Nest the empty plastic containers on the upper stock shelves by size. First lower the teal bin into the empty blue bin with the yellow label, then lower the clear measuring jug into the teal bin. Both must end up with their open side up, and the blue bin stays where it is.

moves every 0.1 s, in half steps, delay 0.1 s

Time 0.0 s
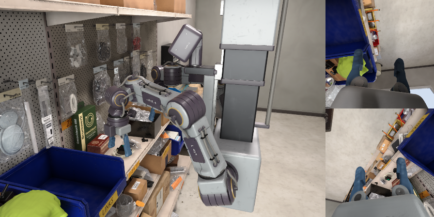C519 R499595497500600500414500448072e555553509 L466602441500600502575501434072e517555413

hold
B500497500
B501490498
B502481496
B503471495
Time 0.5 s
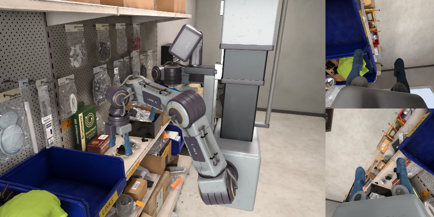C519 R500595501500600500414500449072e556553513 L467602445500600502575501434072e518555417

B503461493
B504452492
B504445490
B505439489
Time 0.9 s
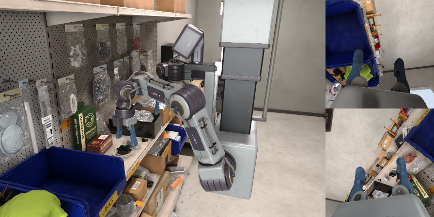C519 R505595521500600500413500451072e561553532 L470602466500600502573501432072e521555436

B505434488
B506431488
B506429488
B506429488
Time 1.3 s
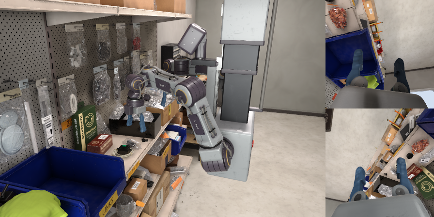C519 R513595551500600500411500454072e569553560 L477602497500600502571501430072e526555466

B505429487
B505431487
B505435488
B505441490
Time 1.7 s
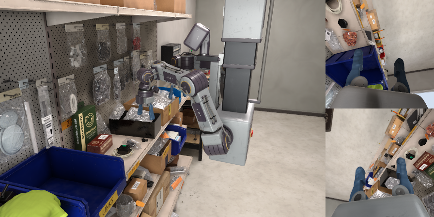C519 R523595582500600500410500457072e579553588 L484602529500600502568501427072e532555496

B504447491
B504454492
B503462493
B503472495
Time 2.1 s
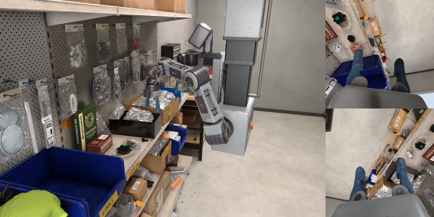C519 R530595602500600500409500459072e586553607 L490602550500600502567501425072e537555516

B502481497
B501491498
B501494499
B503490498
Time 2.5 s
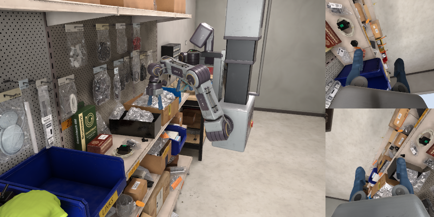C519 R532595608500600500408500460072e588553612 L492602556500600501566501425072e539555522

B506479497
B509469495
B512459493
B515451491
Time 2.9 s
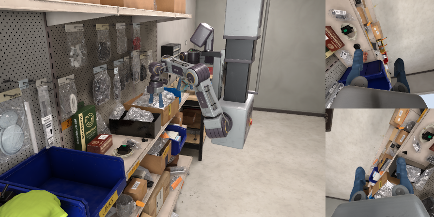C519 R534595620500600500408500461072e591553624 L493602569500600502565501424072e540555534

B517445490
B518440490
B519435489
B519432489
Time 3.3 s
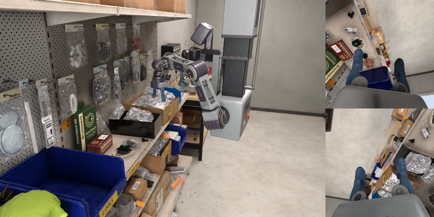C519 R539595648500600500407500464072e596553650 L497602598500600501563501422072e542555561

B520431488
B520432488
B519434488
B518437489
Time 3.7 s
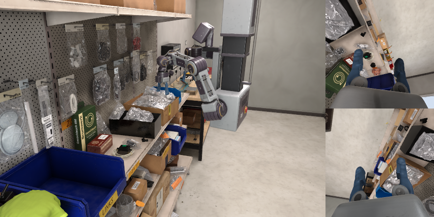C519 R547595679500600500406500467072e603553679 L502602631500600502560501420072e547555593

B517441490
B516447491
B514454492
B511462494
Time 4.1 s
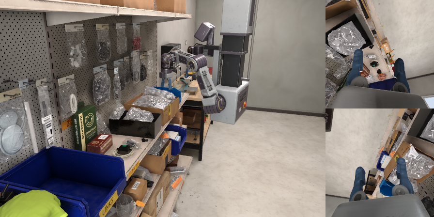C519 R553595704500600500405500470072e610553702 L508602657500600502558501418072e551555617

B509471495
B506481497
B503491498
B502495499
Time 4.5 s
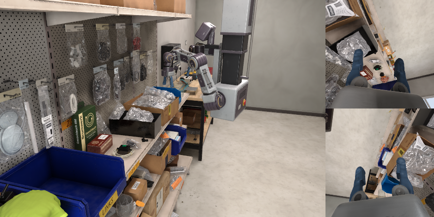C519 R556595714500600500404500471072e612553712 L510602667500600502557501418072e553555627

B504491498
B509482497
B514472495
B518463494
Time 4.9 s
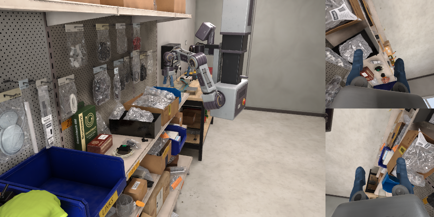C519 R557595721500600500404500471072e613553719 L510602675500600501556501417072e553555635

B521456492
B524450491
B527444490
B529440489
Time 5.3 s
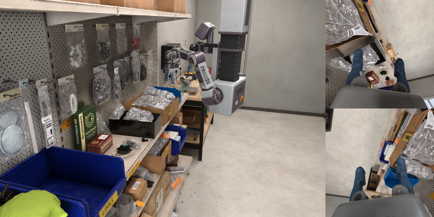C519 R560595745500600500403500474072e617553741 L513602700500600501554501416072e554555659

B530437489
B531436488
B531436488
B530437488
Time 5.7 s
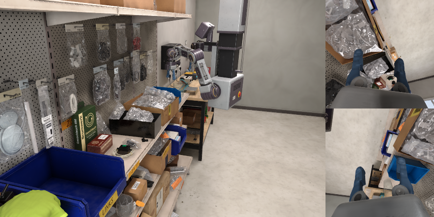C519 R566595776500600500403500477072e622553770 L517602733500600502551501414072e557555690

B529439489
B528443490
B526448491
B522454492
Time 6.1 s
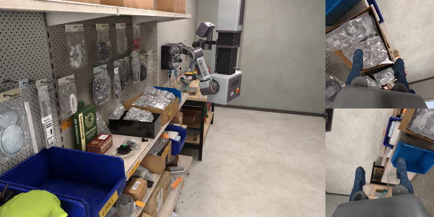C519 R572595804500600500402500480072e628553797 L521602762500600501549501413072e560555719

B519460493
B515468494
B511477495
B507486497
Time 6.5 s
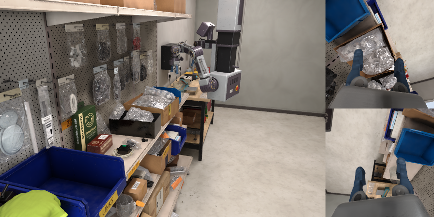C519 R576595821500600500402500482072e632553812 L525602780500600501547501412072e563555735

hold
hold
hold
hold
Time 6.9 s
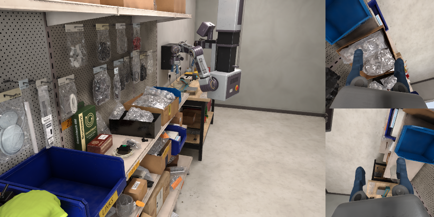C519 R576595822500600500402500482072e632553813 L525602781500600501547501412072e563555737

hold
R498502504500502500460 L498502501500496500460
R496504508498506501500 L496504505503490500460
R492510516497512502500 L493508510506480501460e487502489
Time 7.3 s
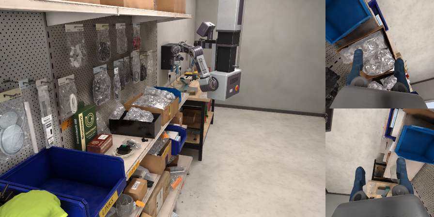C519 R576595823500600500401500483072e632553814 L525602781500600502548501413071e562555736

R489514523496518505500e503502548 L492510516507472500500e483504483
R486518532495524506500e506504562 L490514520510464500463e479506481
R485522541494528509500e510504572 L486516522511458502500
R481524546494532509500e507510571 L483516525511454502500
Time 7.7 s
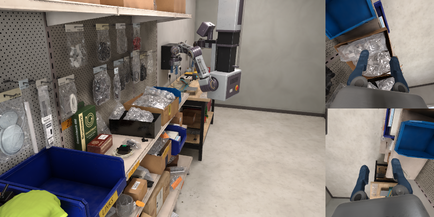C519 R574598827497600497400497495043e632554823 L523604784500600506563505423039e559556734

R480526547494534509500e507512567 L484516526513454501500e471512484
R478526548493536510500e508512561 L484518526513454501500
R478526548493534510500e508514556 L484518526513454501500
R478526551493534510500e509514550 L483518525511454502500
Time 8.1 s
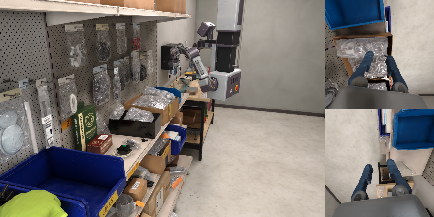C519 R571602835491599495401492514032e633556833 L521607788497599512581510442028e554558732

R478526551493534510500e509514546 L483516525512452503500
R478528551493536510500 L483518525512452503500
R478528548493536510500 L484518526514454502500
R478528548494536509500 L483518525513454501500
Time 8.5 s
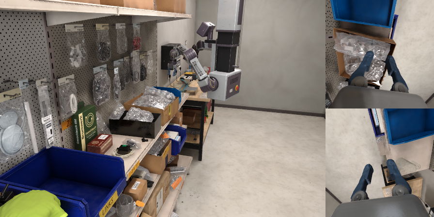C519 R567606843484599493407488533032e634558840 L518610792492598517593514466028e550560732

R478526548494536509500 L483518525513454501500
R479526550494536509500 L483518525513454501500
R478526551493534510500 L483518525513454501500
R479526553493534510500 L485516523511454502500
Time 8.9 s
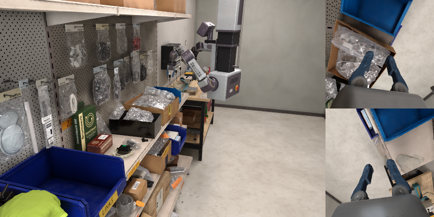C519 R564611851478597493416485552032e634562847 L516613797487597521598515492028e546563732

R478526551493534510500 L485518523511452502500
R479528550494536509500 L483518525511452502500
R479528550494536509500 L483518525514454502500
R479528550494536509500 L483516525514454502500e498504514
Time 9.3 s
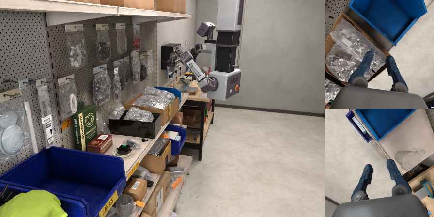C519 R561615859472596494428483568032e633566852 L513616800480595523597516519028e544565735

R478526551494536512500 L485518523511454502500
R478526551494536512500 L485518523511454502500
R478526551493534510500 L483520525511454502500
R479528550494534509500 L482520523513452501500
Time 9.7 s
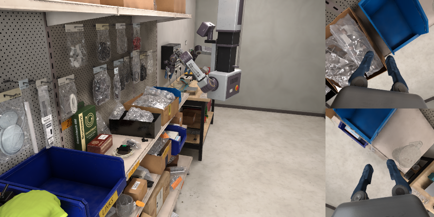C519 R557619867466594497444482581032e633570857 L510619804474594523589514544028e544566738

R479528550494534509500 L482522523513452501500
R478528551494536509500 L482524523513452501500
R479530553493536510500 L482526523512454503500
R477532554493536510500 L482528526512454503500
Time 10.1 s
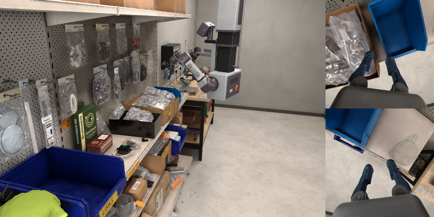C519 R554624875461592500462483591032e632575860 L508623808467592521574511567028e542569742

R474536553493536510500 L480530524512454503500
R472544553494536509500 L480536524511454502500
R468552555494534509500 L479542523511454502500
R466564552494532509500 L478550524511454502500
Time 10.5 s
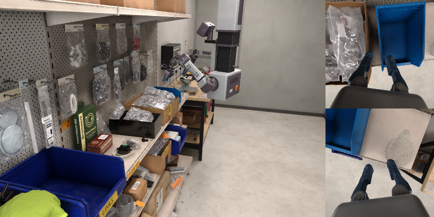C519 R549631884457590505481486597032e629580863 L504628812461590518554506584028e542572749

R464572549496528508500 L476560525513454501500
R468572538498520507500 L475574523511460502500
R470566527498512504500 L477584519508468501500e477556536
R479552515500506503500 L482576513506480501500e476552525
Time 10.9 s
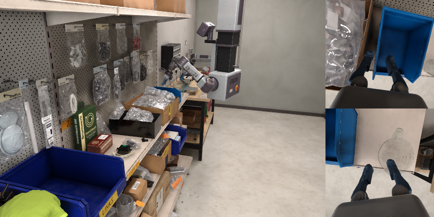C519 R544642891454589508495488599032e624587865 L501639816457589514533501594028e540579756

R484538509 L486560508e478542514
L492536503
hold
R497502500
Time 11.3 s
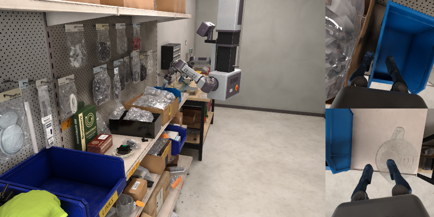C519 R542647892454588509496488599032e622590865 L499647817457589513528500596028e537584757

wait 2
R500500500
R502506499 L498506501
R502514493 L497514502500498500500
R503528490 L494530502
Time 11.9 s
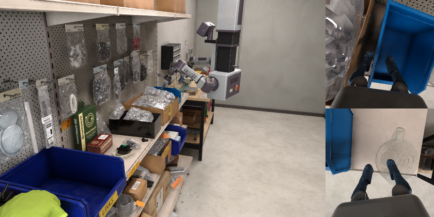C519 R542647892454588509496488599032e622590866 L499647817457589513529500596028e537585758

R503544490500502500500 L491546504
R501558492 L489560505
R500566493 L488566507
R499562496 L489562505
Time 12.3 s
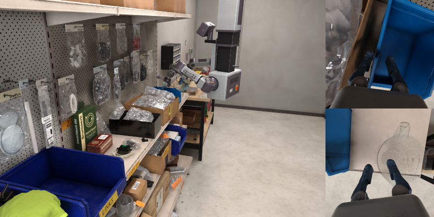C519 R542654891454588509496488599032e623594867 L497655818457589513528500596028e535590760

R499552498 L491550504
R499538498500500500468 L492536503500500500472
R499522498 L496522501
R500512500 L498512501
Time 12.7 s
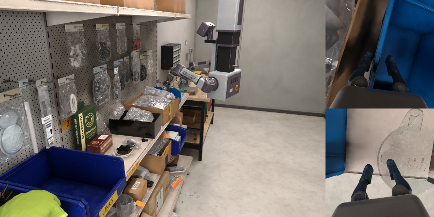C519 R542662890454588509496488599032e622597868 L496663818457589512528500596026e535594761

hold
L500502500
hold
hold
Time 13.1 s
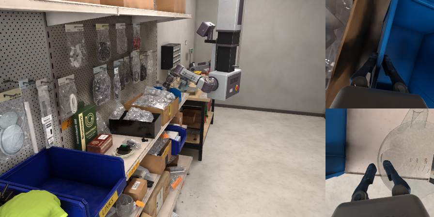C519 R542663890454588509496488599007e622597868 L496664818457589513528500596005e534594761

hold
hold
hold
hold
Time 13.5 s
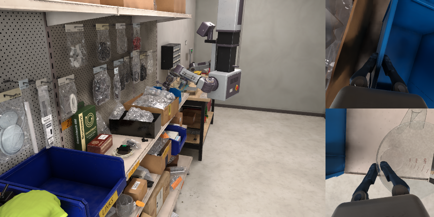C519 R542663890454588509496488599003e622597868 L496663819457589514528498596003e534594760

R501490502 L501498502498500501500
R505478504 L504492505504502499500e494502492
R511456509 L508482511513506498500e486498473
R519436513 L513468515521510495500
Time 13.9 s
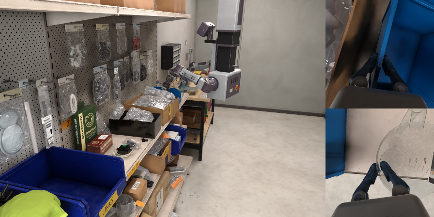C519 R543662890454588509497488599003e623596868 L496663819457589516528497596003e533594759

R529414513 L520442520529516492500
R538398512 L524418520533520491500
R548392505500498500500 L528394514524524492500
R556392496 L531380505514524495500
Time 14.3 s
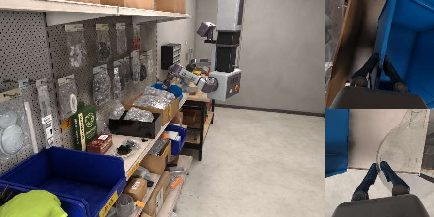C519 R548648892454588509497488599003e629589868 L499654822463587532536482592003e530589749

R563394488 L536372499506526498500
R569396482 L544370495504524499500
R571400478 L554374493502526499500
R570400477 L567380493502526499500
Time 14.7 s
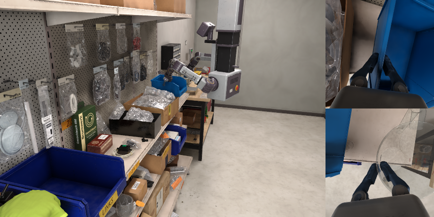C519 R558631890454588509496488599003e640580867 L505634821469586540548478585003e533580743

R570400477 L580388494500526500500
R571400475500498500500 L590394494502524499500
R571400475 L596400492500524500500
R571402475e552456467 L597404494502524499500
